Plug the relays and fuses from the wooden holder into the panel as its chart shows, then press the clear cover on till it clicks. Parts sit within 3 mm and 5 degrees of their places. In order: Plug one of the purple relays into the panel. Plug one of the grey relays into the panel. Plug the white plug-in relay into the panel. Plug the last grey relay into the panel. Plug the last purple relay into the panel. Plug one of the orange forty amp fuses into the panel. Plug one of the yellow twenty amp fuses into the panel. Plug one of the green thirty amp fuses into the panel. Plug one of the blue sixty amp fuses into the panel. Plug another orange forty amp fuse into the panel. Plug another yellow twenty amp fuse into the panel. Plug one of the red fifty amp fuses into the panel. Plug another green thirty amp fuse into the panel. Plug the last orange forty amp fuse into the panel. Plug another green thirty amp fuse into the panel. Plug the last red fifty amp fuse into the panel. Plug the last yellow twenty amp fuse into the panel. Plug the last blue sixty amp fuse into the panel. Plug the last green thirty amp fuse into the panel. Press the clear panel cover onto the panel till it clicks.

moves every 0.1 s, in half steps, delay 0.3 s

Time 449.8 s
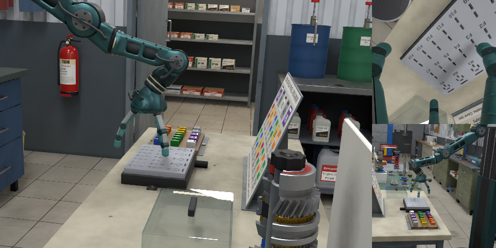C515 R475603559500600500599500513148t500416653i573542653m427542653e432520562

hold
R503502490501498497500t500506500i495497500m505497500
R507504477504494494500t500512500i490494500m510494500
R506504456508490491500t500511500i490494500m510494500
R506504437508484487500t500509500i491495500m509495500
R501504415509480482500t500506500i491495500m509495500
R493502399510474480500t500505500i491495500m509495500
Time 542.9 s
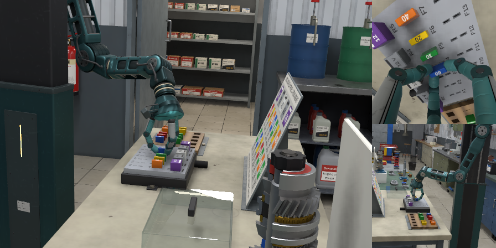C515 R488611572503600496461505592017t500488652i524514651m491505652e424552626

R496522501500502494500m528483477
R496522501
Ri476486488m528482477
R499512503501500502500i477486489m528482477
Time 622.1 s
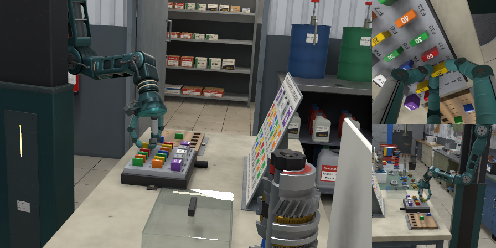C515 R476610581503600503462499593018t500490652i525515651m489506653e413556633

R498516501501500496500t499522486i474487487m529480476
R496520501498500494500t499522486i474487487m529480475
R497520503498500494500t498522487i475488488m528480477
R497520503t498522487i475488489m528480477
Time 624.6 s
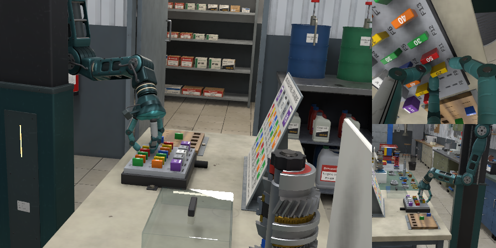C515 R476612581506600502462500593028t500486654i532518651m486508653e412556634

Rt500492498
R500498500t500496500
R500492500t500500501
R500482500t500505502
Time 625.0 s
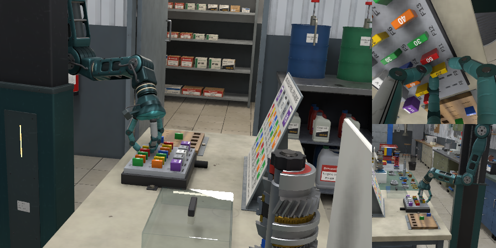C515 R476612581506600502462500593028t500486652i531518651m486508653e412556634

R499464504t500507501
R501452516501500502500t500503500i500500501
R508460548t500499500
R513476580499500503500t500497500
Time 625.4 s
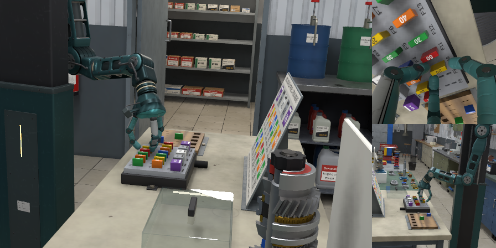C515 R476610581506600502462500593029t500483652i531518651m486508653e412556634

R513490601
R516496609499500504500
R516500609499500504500
R518502608499500504500
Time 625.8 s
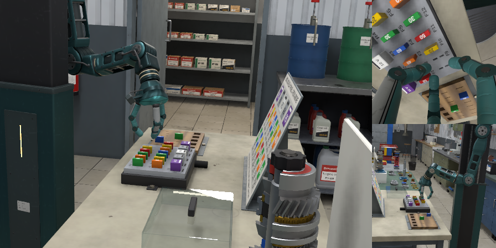C515 R477602590505600502462500593028t500485653i532518652m486508653e411557636

R516504604
R515508599501500504500
R511526581
R510542560
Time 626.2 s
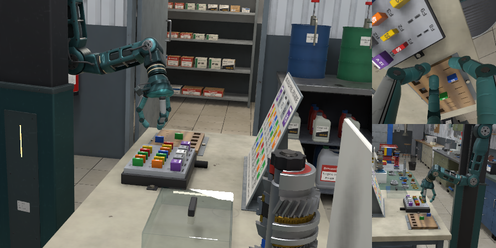C515 R480602614502600500462501593029t500484653i532518652m486508653e408557641

R507552532
R502552512
R501546502500500500500
R500536500
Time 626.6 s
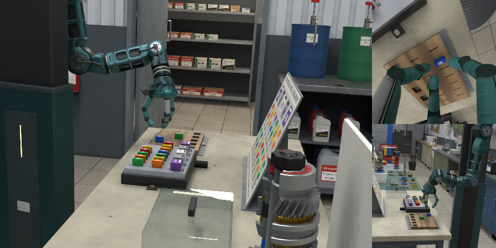C515 R482607631500600500463501593029t500484653i532518652m486508653e410557643

R500524500
R500514500
R500506500
hold
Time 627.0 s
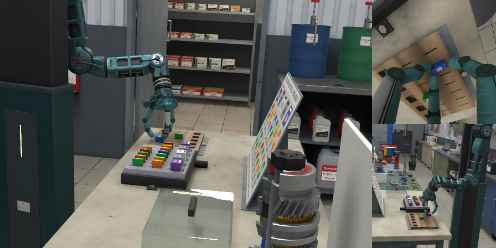C515 R483617632500600500462500593029t500484653i532518652m486508653e410557643

hold
Rt500506500i496498501m505497500
R500502500
Rt500506500i496497500m505497500
Rt500500499i495497499m501499499
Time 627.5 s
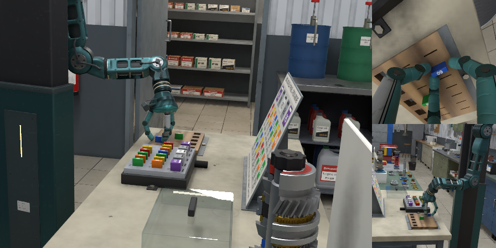C515 R483619632500600500462500593029t500484653i532518652m486508653e410557643

Rt500506497i494496498m507496496
R500500500t500515492i483490493m518489488
R500494500t500522487i474485487m527484480
R500484500t500518490i479488490m523486484
R500470500
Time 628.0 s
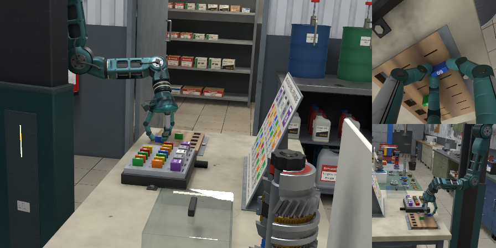C515 R483619632500600500462500593021t500488653i527516653m489506653e410557643

R499456498
R498444488m523486484
R497438472
R493446441i480489491m523486484
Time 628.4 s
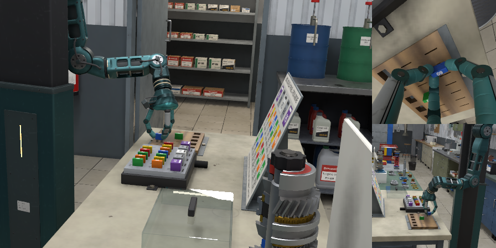C515 R483615632500600500462500593018t500490652i526515652m489506653e410557643

R488462415t500519489i477487489m526484481
R485480400t500518490i479488490m524485483
R485492395m524485483
R487498399t500520488i476487488m527484480
